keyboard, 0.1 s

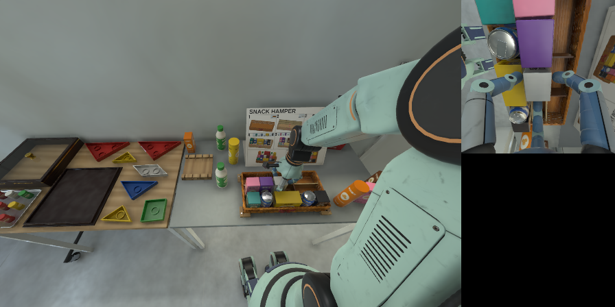R 213 573 310, -2 100 -1, 50 2 87, 55, tips 0 -37 146, 31 17 146, -29 16 146. Base. Camera 1490, 0 78 63, 100 0 0

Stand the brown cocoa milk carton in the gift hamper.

> z3
